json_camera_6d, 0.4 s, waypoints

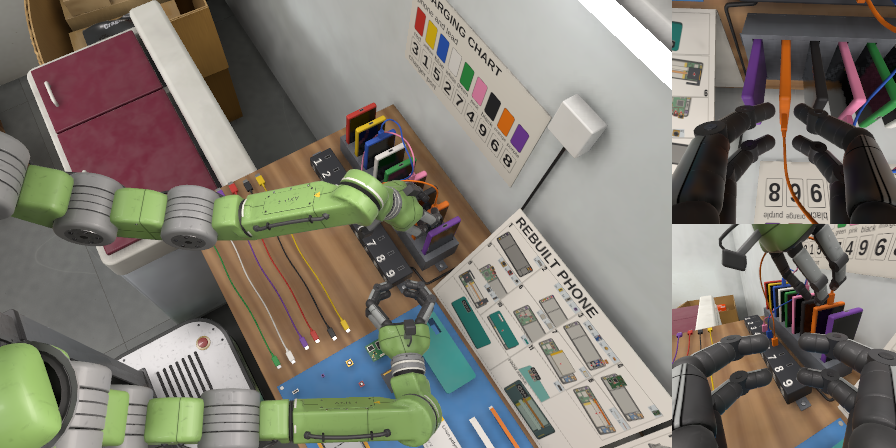R 119 118 1044, -5 -83 56, 100 -6 1, 24, tips 18 -20 131, 18 20 130, -18 20 131, -18 -20 130. L 173 -28 1081, 54 6 84, -49 -79 37, 17, tips 18 17 147, 18 -16 146, -18 -16 146, -18 17 147. Base. Camera 1172, -2 -42 -91
{"right": {"position": [0.119, 0.118, 1.044], "rotation": [-0.027, -0.555, -0.831, 0.998, -0.061, 0.008], "gripper": 0.024, "thumb": [0.018, -0.020, 0.131], "index": [0.018, 0.020, 0.130], "middle": [-0.018, 0.020, 0.131], "ring": [-0.018, -0.020, 0.130]}, "left": {"position": [0.173, -0.028, 1.081], "rotation": [-0.681, 0.616, 0.396, -0.494, -0.785, 0.373], "gripper": 0.017, "thumb": [0.018, 0.017, 0.147], "index": [0.018, -0.016, 0.146], "middle": [-0.018, -0.016, 0.146], "ring": [-0.018, 0.017, 0.147]}, "base": [0.000, 0.000, 0.000]}

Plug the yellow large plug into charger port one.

{"right": {"position": [0.113, 0.142, 1.027], "rotation": [-0.022, -0.508, -0.861, 0.999, -0.048, 0.002], "gripper": 0.024, "thumb": [0.018, -0.020, 0.131], "index": [0.018, 0.021, 0.130], "middle": [-0.018, 0.020, 0.130], "ring": [-0.018, -0.020, 0.131]}, "left": {"position": [0.071, 0.007, 1.018], "rotation": [-0.701, 0.611, 0.369, -0.492, -0.788, 0.370], "gripper": 0.017, "thumb": [0.018, 0.017, 0.146], "index": [0.018, -0.016, 0.146], "middle": [-0.018, -0.016, 0.147], "ring": [-0.018, 0.017, 0.147]}, "base": [0.000, 0.000, 0.000]}
